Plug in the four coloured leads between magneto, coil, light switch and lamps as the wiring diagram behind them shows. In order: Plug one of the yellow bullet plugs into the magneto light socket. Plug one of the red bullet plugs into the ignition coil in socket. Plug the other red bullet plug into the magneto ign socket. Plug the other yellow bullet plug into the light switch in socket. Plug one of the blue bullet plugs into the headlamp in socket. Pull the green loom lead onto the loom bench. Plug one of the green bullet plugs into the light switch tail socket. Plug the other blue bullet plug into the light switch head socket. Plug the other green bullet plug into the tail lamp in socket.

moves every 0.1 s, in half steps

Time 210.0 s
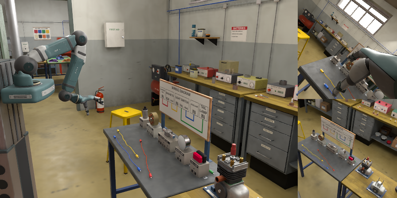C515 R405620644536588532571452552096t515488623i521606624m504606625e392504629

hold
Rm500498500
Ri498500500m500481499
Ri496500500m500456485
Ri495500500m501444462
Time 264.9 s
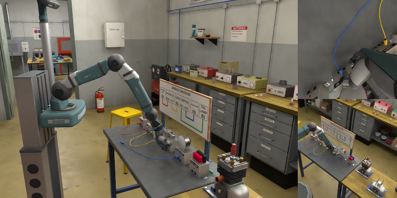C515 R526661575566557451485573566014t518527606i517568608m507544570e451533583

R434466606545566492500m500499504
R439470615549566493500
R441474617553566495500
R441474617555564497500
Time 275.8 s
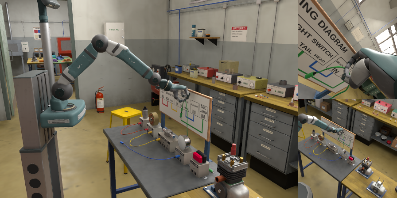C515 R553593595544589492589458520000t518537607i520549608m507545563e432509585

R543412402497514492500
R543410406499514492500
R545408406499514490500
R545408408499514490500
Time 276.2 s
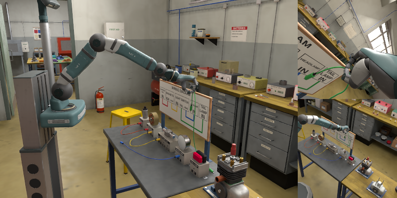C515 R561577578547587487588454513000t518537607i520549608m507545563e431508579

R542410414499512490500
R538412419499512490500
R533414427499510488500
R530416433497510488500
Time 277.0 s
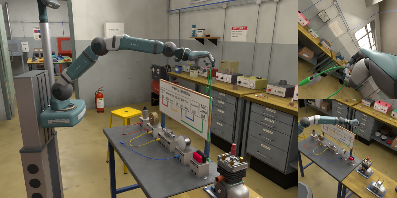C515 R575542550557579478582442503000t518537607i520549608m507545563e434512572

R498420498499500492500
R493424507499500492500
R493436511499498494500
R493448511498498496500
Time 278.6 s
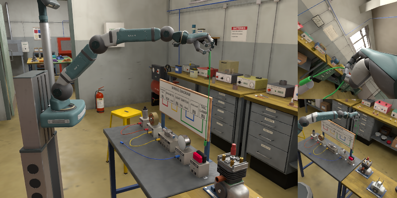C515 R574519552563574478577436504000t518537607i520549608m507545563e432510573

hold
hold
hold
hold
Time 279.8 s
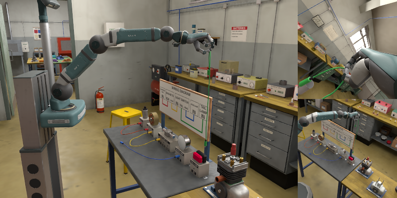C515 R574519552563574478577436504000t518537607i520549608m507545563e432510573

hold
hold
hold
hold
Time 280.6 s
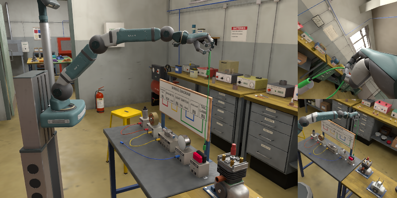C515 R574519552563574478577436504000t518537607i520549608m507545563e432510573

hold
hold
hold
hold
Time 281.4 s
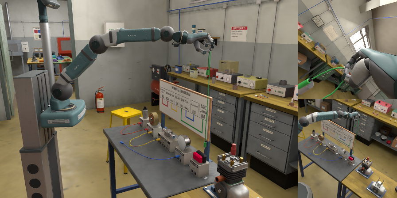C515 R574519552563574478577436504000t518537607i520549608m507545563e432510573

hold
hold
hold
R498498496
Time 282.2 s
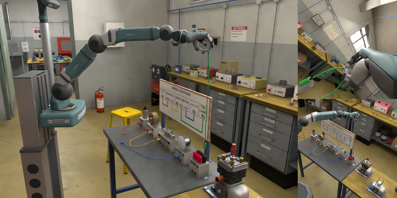C515 R572518550562575477578437503000t518537607i520549608m507545563e431509572

R468488473502506504500
R463486470501506506500
R461490470501506506500
R457500468501506506500
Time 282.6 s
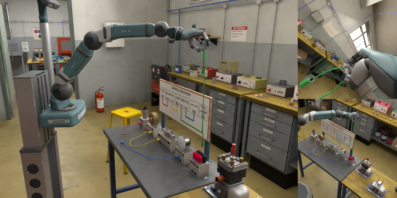C515 R565516544558578476580440499000t518537607i520549608m507545563e425505571

R453508467501506506500
R449520469501506508500
R444528471501506508500
R444536471501506508500
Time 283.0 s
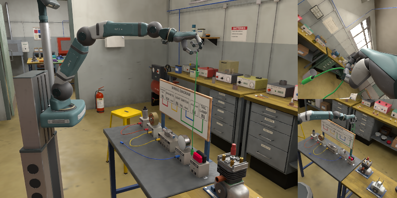C515 R554519538554580474582443495000t518537607i520549608m507545563e416499571

R445538469503508510500
R447540467503508510500
R453542467503508510500
R461542466503508510500
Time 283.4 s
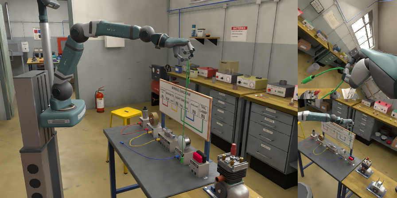C515 R544527533548583473585448491000t518537607i520549608m507545563e409496572

R467540467503506510500
R473542467503506510500
R477542472503506508500
R477546484503504508500
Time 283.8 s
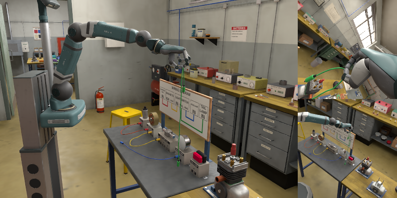C515 R537536526540587473588455485000t518537607i520549608m507545563e407495571

R478550500503502508500
R478554522503498506500
R480558540505496507500
R481562556505494507500
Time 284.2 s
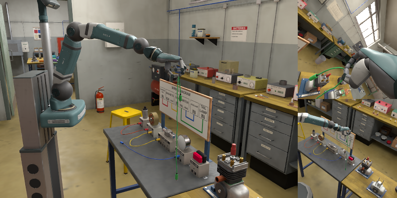C515 R533546528537590475590459484000t518537607i520549608m507545563e405494572

R482566569505492507500
R481570573506492505500
R481574577506490505500
R483582577506490505500
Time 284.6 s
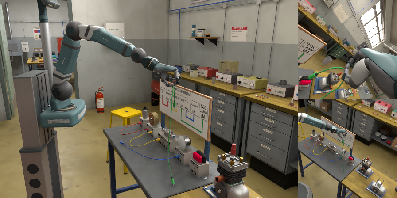C515 R529560541535592480592462487000t518537607i520549608m507545563e403493574

R485588579506490505500
R484594581506490503500
R484596581506490503500
R482598581506490501500
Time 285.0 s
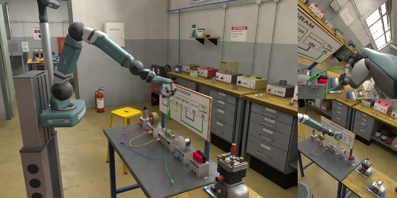C515 R525581559534593487593465494000t518537607i520549608m507545563e406494577

R479600578506490501500
R475600574506490503500
R469602569506490503500
R466602565506490503500
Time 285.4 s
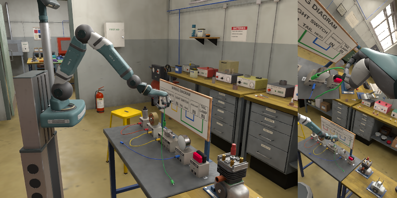C515 R521599573534594492594466498000t518537607i520549608m507545563e415498579

R462602563506492503500
R462600559506492503500
R463598555506492503500
R467594551506492503500
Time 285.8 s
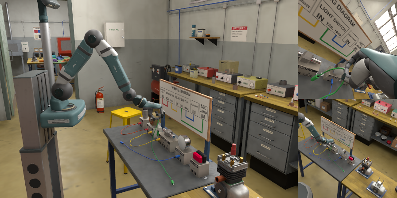C515 R512623586532595498595468503000t518537607i520549608m507545563e426505582

R470588545506494503500
R470584539506494503500
R473576536
R477564528504496502500
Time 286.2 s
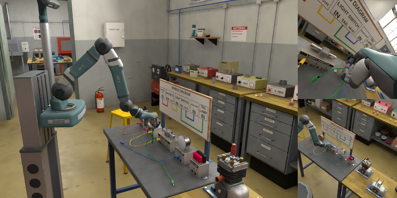C515 R506640595531595503595469506000t518537607i520549608m507545563e437514586

R482552522504498502500
R488536517504498502500
R493522511
R497510506t502518489
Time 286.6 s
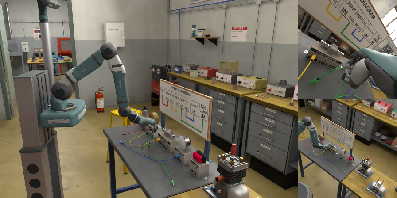C515 R503648598530595505595470506000t518537607i520549608m507545563e442520588

hold
hold
hold
hold
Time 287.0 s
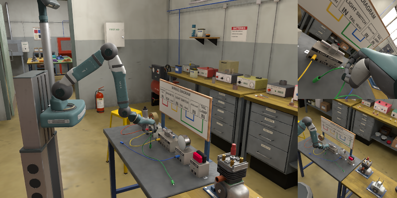C515 R503649598530595505595470506000t518537607i520549608m507545563e442521588

R494502495
R487504491500502502500
R477510484
R470514477500504504500
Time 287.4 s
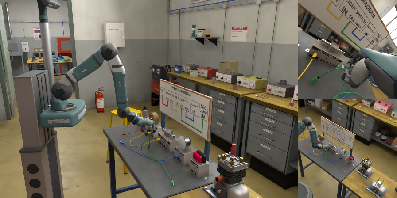C515 R501650597529596505596471506000t518537607i520549608m507545563e443521588

R463520470499506506500
R459522468499506506500
R459530468499508506500
R463536466499508506500
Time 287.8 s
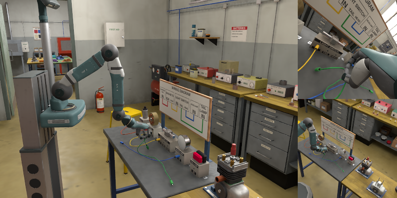C515 R492654591525597503597475501000t518537607i520549608m507545563e444523585

R465542467501508508500
R467546467501510508500
R469550469501510510500
R472550473501508510500
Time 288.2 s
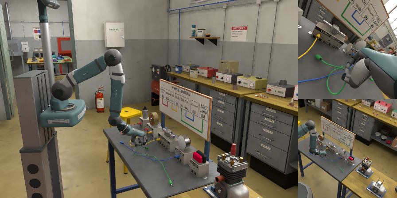C515 R486663585521598503598479496000t518537607i520549608m507545563e449530581

R476546478501508508500
R477544484501506508500
R477542488503506510500
R479542490503504510500
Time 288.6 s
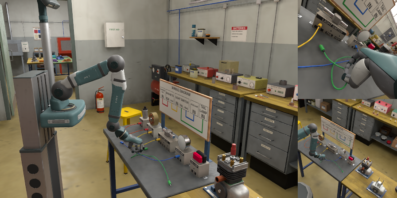C515 R480673581513599503599487490000t518537607i520549608m507545563e453537578

R483538492501504508500
R486532495501504506500
R488522495501502506500
R492514497
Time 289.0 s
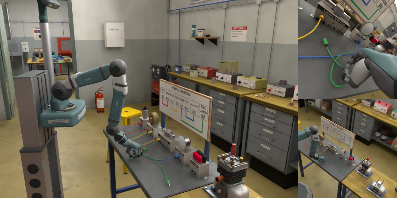C515 R477680580508600504599492487000t518537607i520549608m507545563e455542577

hold
R500502500
hold
hold
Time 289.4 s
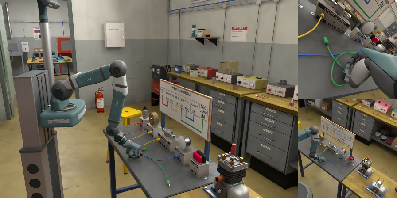C515 R476681580508600504599493487000t518537607i520549608m507545563e455543577

R500502498t502517489
Rt501511493i501493493m500499503
R500504500t500499498i499508498m500499506
Rt499489500i497519500m500498508
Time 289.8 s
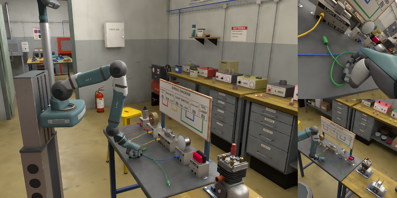C515 R476681579508600504599493487000t518538606i520551607m507544565e455544576

Rt499488499i496520500m500499508
R500496500t499487501m500500506
R500486500i499505500
R500472500502502500500
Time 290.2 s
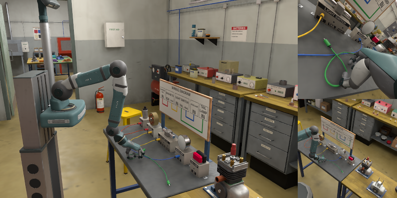C515 R476681580508600504599493487018t517524606i517571607m507543574e455543577

R502454504510510499500t500499500
R507444515520520496500t500501500
R522464546537532495500
R535496576551538495500
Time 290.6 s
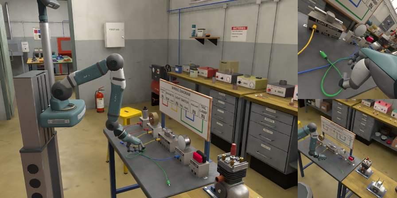C515 R478672582511599513597493477018t517524607i517570607m507543574e451534579

R539516582551536497500
R532518571542528498500
R519514550526514498500
R513508531
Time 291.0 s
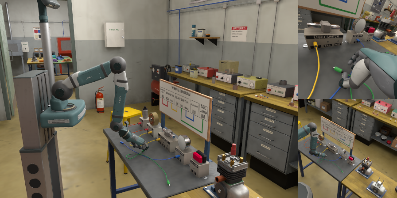C515 R485674598518590541589502454018t517524607i517570607m507543574e454540588

R506504517502498498500
hold
hold
R500500500
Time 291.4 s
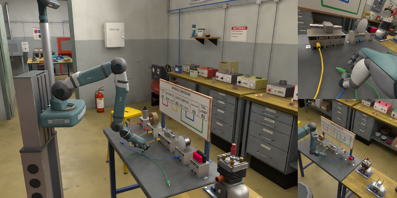C515 R486675601519588542589502455018t517524607i517570607m507543574e454541590

hold
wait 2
R508508505490488503500t501504500i501495501
R513518509482480504500
R513526511486482503500t500500499i500499500
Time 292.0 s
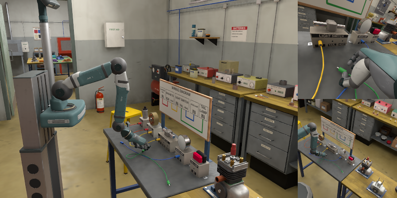C515 R487676602516591539591502460015t517526607i517568608m507543574e454541590

R505528509t500504498i500497498m500500499
R502524504t500501500i500499500m500500501
R502516502t500501500i501496499m499500500
Rt500504499i501493498m500500497
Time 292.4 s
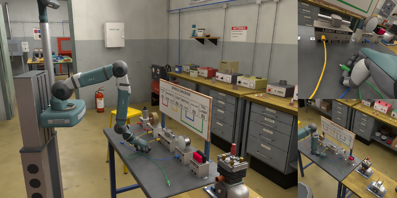C515 R488681603513592536594501465010t517529606i518565607m507543574e456546591

R500502500t500500501i500501500m499500500
Rt500500501m500500501
Rt500498501i499504502
Rt500504500i500496501
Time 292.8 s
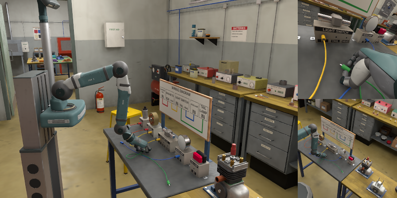C515 R488682603513592536594501465010t517529607i518565607m506543574e456546591

R500502500
R500504500
R500504500t500503500i501495500
Rt500499500i501495500
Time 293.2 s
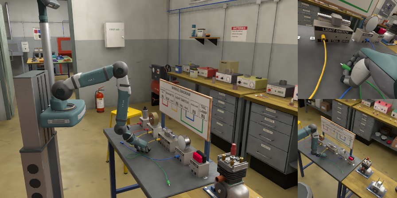C515 R488682603513592537594501465004t518533606i518561608m506543574e456547591

Rt500500499i500497499
Rt501508495i501491494m500500498
R498500500t502516491i503486490m500500497
R498486500t502516491i503486491m500500497
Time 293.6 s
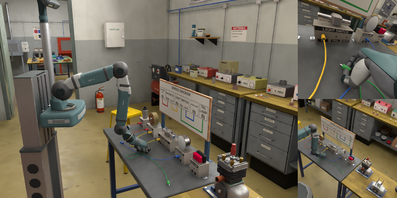C515 R488682603513592536594501465001t518534605i519557607m506543572e456547591

R500468500502502502500t501513494i502488494m500500497
R506448503509512509500t501508498i501492497m500500497
R514440505518524518500t501507498m500500497
R529448511527538529500t502508496m500500497
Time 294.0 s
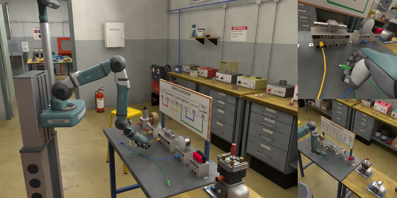C515 R489673604511590541590509457000t517535605i519558608m506543569e452536591

R543466518533550537500t502507497m500500497
R554486523533556539500t502508496i502491495m500500497
R558502527529558539500t502510495i502489494m500500497
R558514527525558538500t502512494i503488492
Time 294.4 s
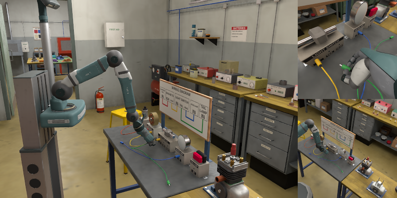C515 R499669609507581558562542434001t518535605i518557608m506544565e449531593

R556518525519556538500t502514493i503486491m500501498
R550522521512540527500t502516492i503485490
R543520518505520513500t503517490i504483489m500501499
R531518511502506504500
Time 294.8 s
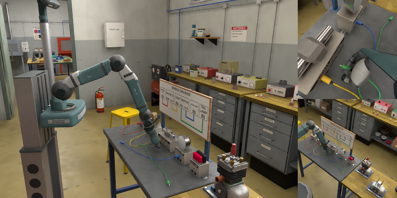C515 R510673614509577563532557425000t517536605i519557608m506545563e452538595

R520512506t503518490i503482488
R510506503t502515493i503485491m500501499
Rt502511496i502489494m500501498
Rt502508497i502491495
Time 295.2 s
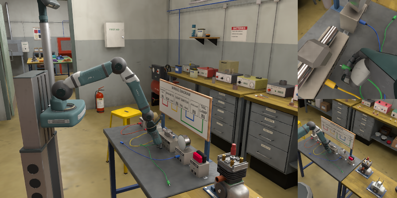C515 R513675615509577563531558424001t517536606i519557608m506545562e453541596

Ri502491495m501500500
Rm500500501
hold
hold
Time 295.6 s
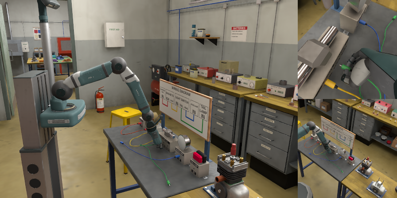C515 R512675615509577563531558424002t518535606i520557608m506546562e453541596

R508500503500502500500
R513498507502504500500
R515500507
R513500507
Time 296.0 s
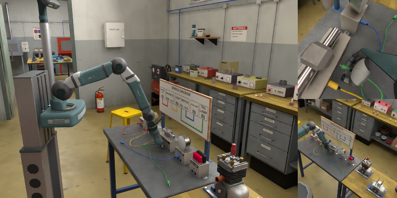C515 R515674616510577563530558424002t518535606i520557608m506546562e454542596

R510500505
R508500503
R508500503t502510495i501490494
R508500503t503512494i501488493
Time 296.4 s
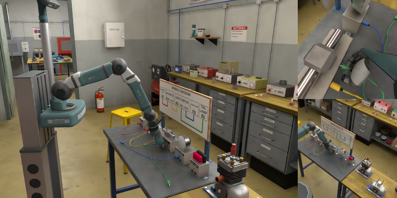C515 R516675617510577563530558424002t517535606i520557608m506546562e454543597

R508498505t503513493i501486491
R508498505t504515492i503485490
R510498505t504517491i503483489
R512498505t504518490i502482487
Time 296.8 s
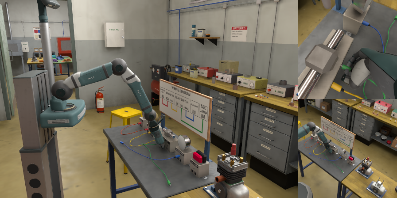C515 R517674617510577563529558424001t517535605i518557608m506546562e454543597

R512498505i504482488
R514498505
R515498507
R515498507
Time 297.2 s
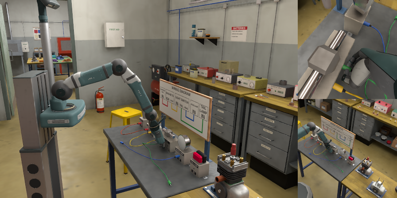C515 R518674618510577563529558424001t516536605i519557608m506546562e454544597

hold
hold
R510498505t504514493i503486492
R504498502500500500500t501505498i501495498
R500498500t500499500i500501500
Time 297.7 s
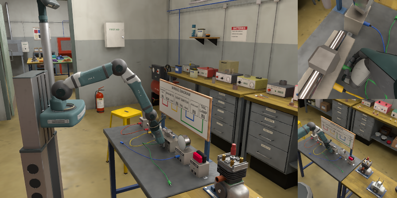C515 R518674618511577563529559424001t516535605i518557608m506546562e454544597

R498496498500500500500t500497501i500503500
R493482493500502500500t500495500i500504499
R483466484500500500500t500489500i499512499m500499505
R464442477498492496500t500491500i498512499m500499506
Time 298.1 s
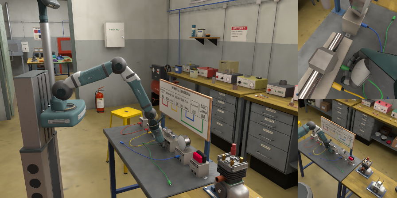C515 R517672617511577563528559424007t516531606i518562608m506546562e453540596

R442428475495480491500t501495501i499508500m500498508
R419442490489458485500i500501500m500499507
R400470513484440478500i500498500
R393492530482432476500m500500503
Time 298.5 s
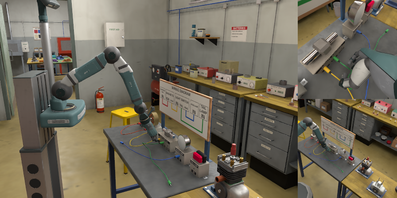C515 R501660614503580560554549431018t517524607i517570607m506543572e444525594

R390498536480432476500m500500502
R392500536480432476500
R394500536478430476500
R396500539478432476500
